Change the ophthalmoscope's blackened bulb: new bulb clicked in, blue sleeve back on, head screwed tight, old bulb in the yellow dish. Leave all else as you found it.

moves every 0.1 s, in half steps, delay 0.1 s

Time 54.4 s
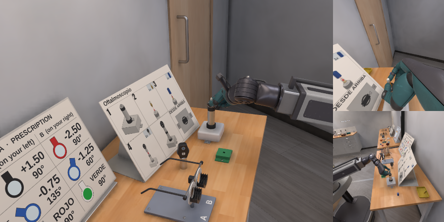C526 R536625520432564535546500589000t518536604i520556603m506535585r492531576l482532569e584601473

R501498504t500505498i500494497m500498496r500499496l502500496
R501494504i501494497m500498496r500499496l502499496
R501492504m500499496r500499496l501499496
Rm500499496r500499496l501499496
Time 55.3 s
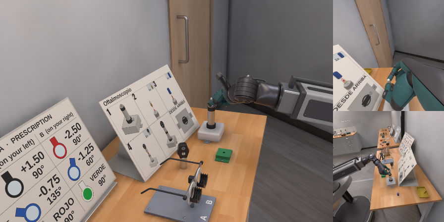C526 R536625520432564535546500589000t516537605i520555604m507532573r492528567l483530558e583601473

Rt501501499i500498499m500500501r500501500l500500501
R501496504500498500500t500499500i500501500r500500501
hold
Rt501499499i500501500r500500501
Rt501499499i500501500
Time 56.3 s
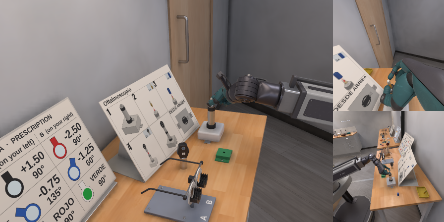C526 R536624520432564535545500589006t516528604i519564605m507533578r492529571l483530561e584600473

R506458508499496498500t501498500r500501503
R504458524499494498500t500500499i499502500r500501502
R510472549499492498500m500501501r500500501l500501502
R520492571498492497500m500501501r500500501l500501502
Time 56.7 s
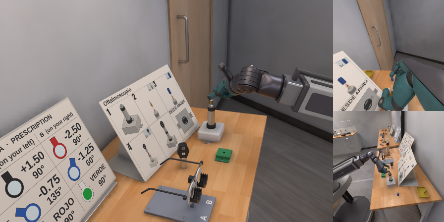C526 R537616521431565533543500590017t517523605i517573605m507536586r491531577l483531567e585593475

R528516585498490497500l500501502
R530536589499488496500l500501502
R531554586499488496500
R525566578499488496500
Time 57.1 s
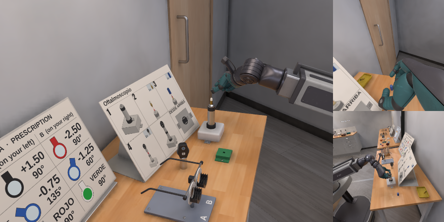C526 R542618538431567526536500593017t517523604i517573606m507536586r491531578l482532569e592594490

R518578568499488496500
R511586558498488497500
R504594544498490497500
R495594531499490496500
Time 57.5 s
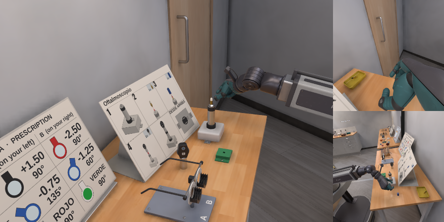C526 R546634552431570519527500596017t517523604i517573606m507536586r491531578l482532570e597606504

R490576517499492496500
R489554505499494496500
R494530502
R497514502
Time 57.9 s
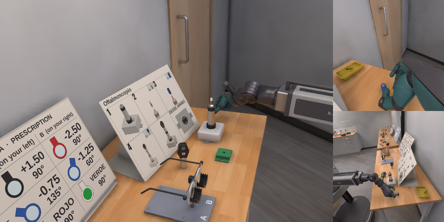C526 R544651556432572515521500598017t517523604i517573606m507536586r491531578l482532570e597619508

hold
hold
R500500503
hold
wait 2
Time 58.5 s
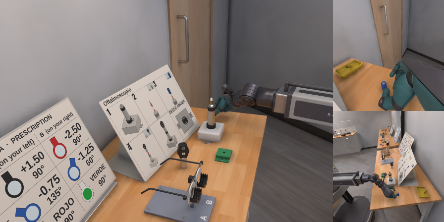C526 R544652557432572514520500598017t517523604i517573606m507536586r491531578l482532570e596620509

R493508505t501503500i501496500
R486518508t501505500i501495500
R484522509i501495500
R484520509i500495499
R483518507t500502500i500495499
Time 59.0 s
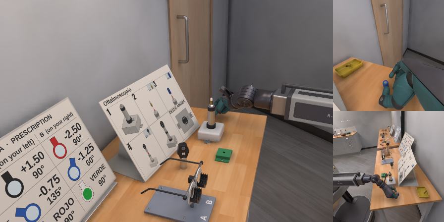C526 R542655558432572514520500598010t517527604i518568606m507536586r491531578l482532570e594622510

R486518508t500502500i500495499
R493512505t500503499i501495499
Rt500503499i501495499
Rt500503500i501495499
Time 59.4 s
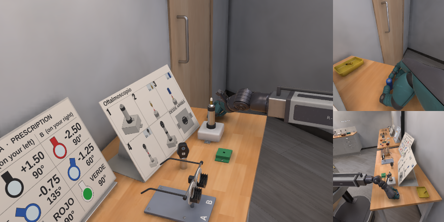C526 R539659559432572514520500598004t518530604i518562604m507536586r491531578l482532570e592625511

R498500501t500501500i499500500
Rt500501499i500499499m500499499r500499498
Rt500502498i500498498m500498496r500499496l501499497
Rt501503499i501496498l501499496
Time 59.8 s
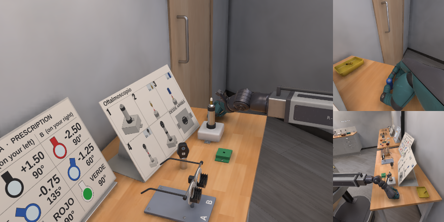C526 R539659559432572514520500598002t517531604i519560604m507536586r491531578l482532570e591625511

R501496502m500498496r500499496
R501478502t500502500m500498496r500499496l501500497
R500456500498502501500t499501499m500498496r500499496l501500497
R499430496498506501500m500499496r500499496l501500497
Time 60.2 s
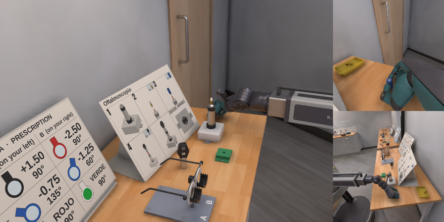C526 R539657559432572514520500598000t518533604i519560604m507534581r492530574l483531565e592623511

R499412488500508500500m500500497r500499496
R500404478500508500500
R499406471500508500500m500500498r500500497
R500410461500508500500
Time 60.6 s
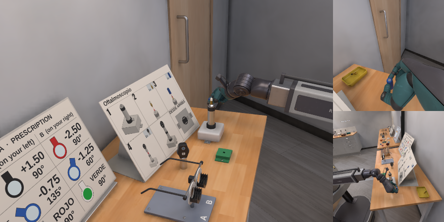C526 R539639556433572517525500597000t518533603i519560604m507533577r492529570l483531562e590609507

R500412451500508500500
R499418440500508500500
R498428431500508500500
R497440422500508500500
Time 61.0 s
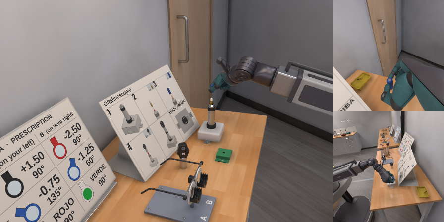C526 R539618543434572522532500595000t518533603i519560604m507533576r492529570l483531561e588590494

R495450416500508500500
R494470414500508500500
R492490423500506500500
R489512449500504500500
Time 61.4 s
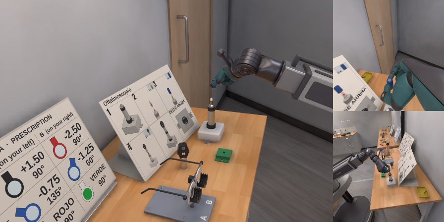C526 R539609524436572526538500593000t518533603i519560604m507533576r492529570l483531561e585585478

R486526476500504500500
R487532495
R492528503
R496516505
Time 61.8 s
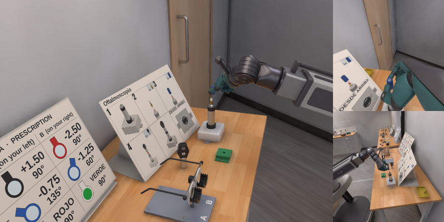C526 R536613519436572528540499592000t518533603i519560604m507533576r492529570l483531561e583588475

hold
hold
hold
R498502501498500501500
R497506502497500502500
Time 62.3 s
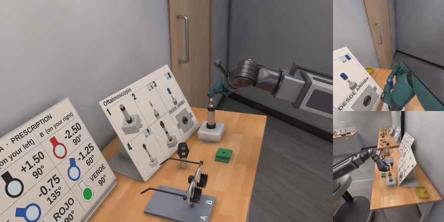C526 R536615519436572528540500592000t518533603i519560604m507533576r492529570l483531561e583590475

R497512502
R500516503
R501520502
R501522502
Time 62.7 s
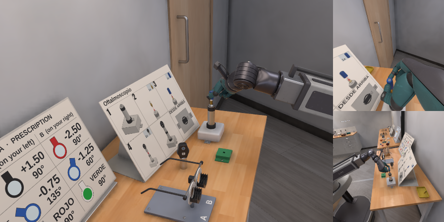C526 R535618519436572527540501592000t518533603i519560604m507533576r492529570l483531561e582591475

R500520503
R500516503
R500512503
R500510503
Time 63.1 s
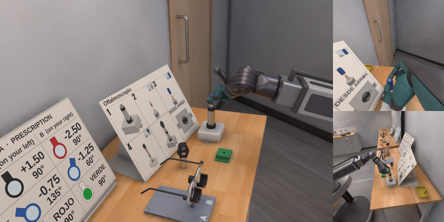C526 R535622519436572527540501592000t518533603i519560604m507533576r492529570l483531561e583595475

hold
hold
hold
R501502502500498500500i500498500
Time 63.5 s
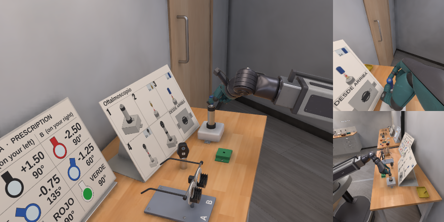C526 R535623519436572527540501592000t518533603i519560604m507533576r492529570l483531561e583596475

Rt500500499i500499500r500500499l499500500
Rt500499500i500501500r500500501l499500500
R500500503r500500501l501500500
Rt500498500i500501500r500500501l501500500
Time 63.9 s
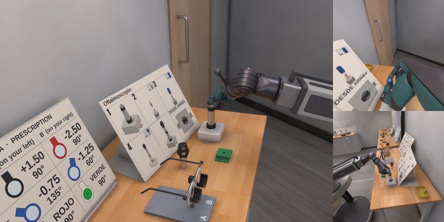C526 R535623519435572527539501592000t517532603i519561604m507533576r492529570l482531561e583596475

Rt500498500i500501500r500500499
Rt500495501i499505501m500500501r500500499l500500501
R501498504t499492501i498510501m500501505r500501503l500500504
R502484503t499493502i498510501m500502508l500500505
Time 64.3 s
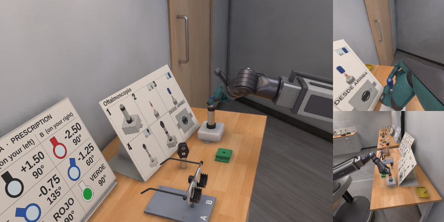C526 R535623519435572527539501592008t517527604i518566605m507533578r492529571l483531562e583596475

R506468501t500496500i499506500m500501503l500500505
R506458498m500501503r499501503l500500504
R507456500t500500499m499502504r499501503
R506462501r500501503l500501503
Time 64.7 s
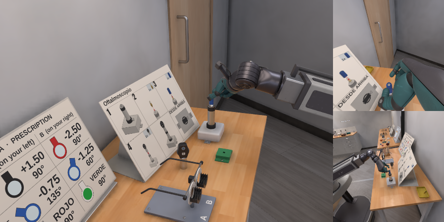C526 R537616519435572527539501592016t517523604i517572605m507534583r491531575l483530567e584591475

R504472502
R501484502m500501502r500500501
Rl500501501
Rl500501501
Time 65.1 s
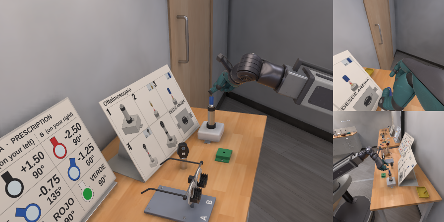C526 R537611518435572527539501592017t517523604i517573605m506536587r491531578l482532569e584586474

Rl500501501
Rl500501501
Rt501498503i500504505m500502503
Rt503490511i500513512m499510518
Rt500478516i502524513m498535533
Rt497473514i504525508m500556531
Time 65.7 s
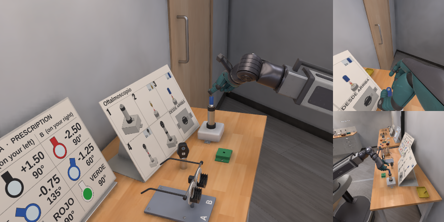C526 R537611518435572527539501592031t519516612i517582615m505542599r491531578l482532570e584586474

Rt497478507i506516502m501549517
Ri505503500m501531502
Ri503502500m501517499
Rt499499499
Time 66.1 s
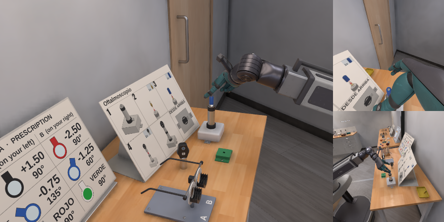C526 R537611518435572527539501592093t516491623i523601620m506598623r491531578l482532570e584586474

R503500500499498498500t499501499i500501500m500497500
R516500489497494495500t499505500i500496502m500490500
R528500471494490487500t500508500i500493502m500488500
R524502447493484480500t500510500i500491503m500490500
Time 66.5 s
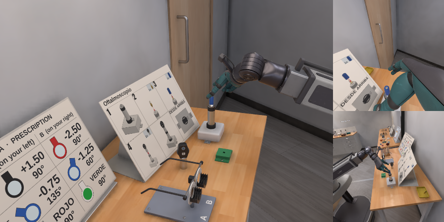C526 R540611516437574524536501593090t515494622i524601620m506596623r491531578l482532570e586586474

R509508430493480476500t500510500i500490502m500490500
R487514422492478474500t500510500i500491502m500490500
R463516419492478471500t500511500i500491501m500489500
R444518424493478469500t500509500i500491500m500495500
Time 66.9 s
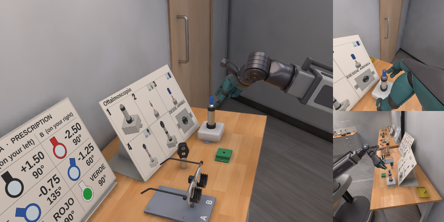C526 R540613500448585512523501597065t515506622i524589623m506583623r491531578l482532570e587583466

R436520430495478469500t500507500i500490500m500495500
R430524434495476469500t500506500i500496500m500497500
R426526437497476471500t500506500i500496500
R424528441497476471500t500498500m500498500r500500499
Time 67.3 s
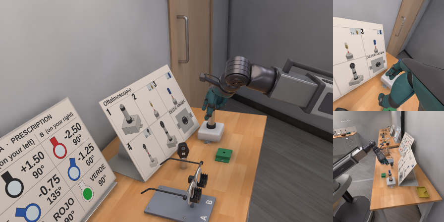C526 R525619482471596502504500600046t515517622i524579623m506577623r491531578l482532570e566581454

R424530443499478471500t500501499i500495500m500496499r500499496l501499497
R425536445499478471500t500499500i500498500m501500500r500500499l500500501
R430542452500478473500t500503500m500501500
R448542468502482479500t500503500i500498500m500499500l500500501
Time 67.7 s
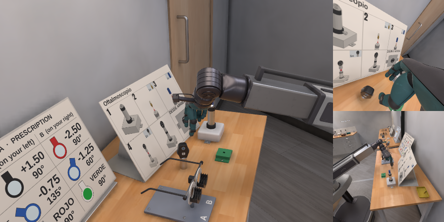C526 R511626471491600499490500599043t515517622i524575623m506575623r491531577l482532569e549583447

R470538482502488486500t500502500i500501500m500501500l500500501
R488524494500494493500i500501500
R498508501
R501502504
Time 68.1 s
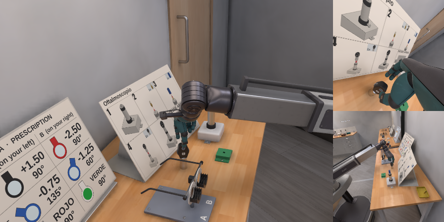C526 R506633467501600500482500598042t516519622i524576623m506576623r491531578l481532570e539589443

hold
hold
hold
R502512503500502500500t499504500i500496500m500497500
R502522503500504500500t499507500i500493500m500493500
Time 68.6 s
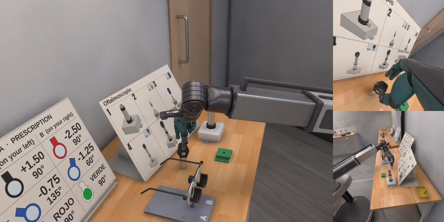C526 R506633467500600500482500598042t516519622i524576623m506576623r491531578l481532570e539589443

R500528503500504500500t500510500i500490500m500490500
R500528503500504500500t500511500i500489500m500489500
R501526502500504500500t500511500i500494500m500489500
R501524502500504500500t500504500i500494499m500495500
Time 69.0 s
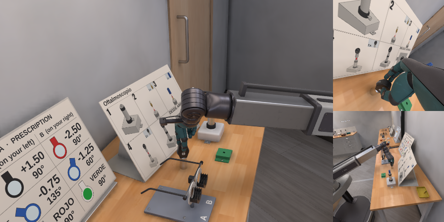C526 R506639467500600500486500599019t515530622i524564623m506564623r491531578l481532570e538595443

Rt500501499i500499500m500499500
R500506503498502501500t501510496i499495499m500495497r500500498l501500499
Rt502519492i498491498m499491496r500499496l502499497
Rt503524490i498488497m499488495r500499496l502499496
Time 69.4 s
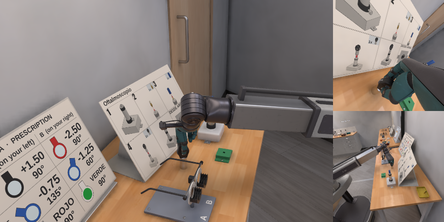C526 R506642467500600500487500599017t515531622i524563623m507563623r491531578l482532570e538596443

Rr500499496l502500496
Ri499488497m499488495r500499496l502500496
Rr500499496l501499496
Rr500499496l501499496
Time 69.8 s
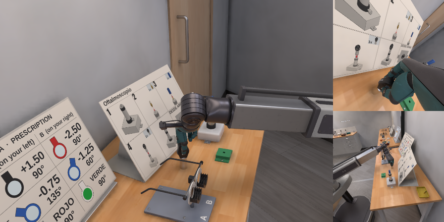C526 R506642467500600500488500599015t515532622i524561623m506562623r492530573l483531564e538596443

Rt504524490r500499496l501499496
R500498503r500499496l501500497
R502482506500494500500r500499496
R505462511500488500500r500500496l500501499
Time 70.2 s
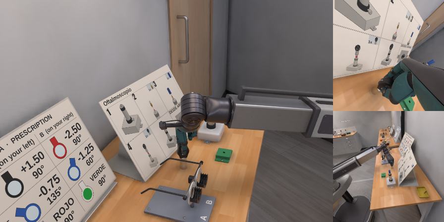C526 R506642467500600500488500599015t515532622i524561623m506562623r492529569l484530559e538596443

R516444526500480500500
R523436540500470500500
R528434551500466500500r500500497l500501499
R532436556500466500500
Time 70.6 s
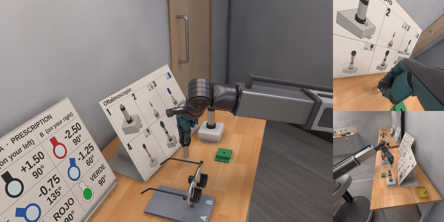C526 R509631472500600500473500596015t515532622i524561623m506562623r492529566l483531558e545587448

R534440559500466500500
R534442559500464500500
R534444559500464500500
R535446561500466500500
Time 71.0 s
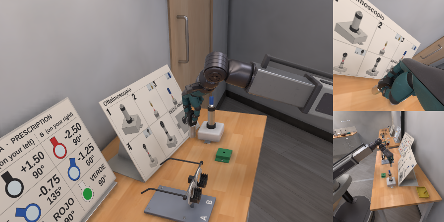C526 R516618484500600500448500586015t515532622i524561623m506562623r492529564l483531556e557576462

R536448562500466500500
R536450562500466500500
R538450564500466500500
R539452566500466500500
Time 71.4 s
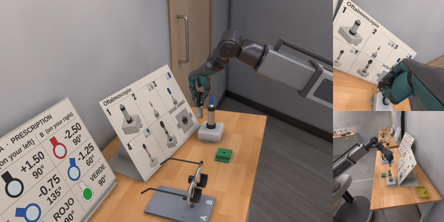C526 R524606497500600500428500569015t515532622i524561623m506561623r492529564l483531556e569567477

R540454567498466501500
R540460567498466501500
R538472564500468500500
R533484558500474500500
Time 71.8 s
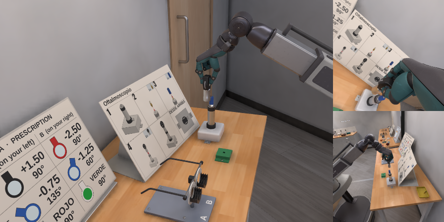C526 R533596511500600500412500548015t515532622i524561623m506561623r492529564l483531556e579559494

R521502537500482500500
R511514516500490500500
R503514505
R498508504
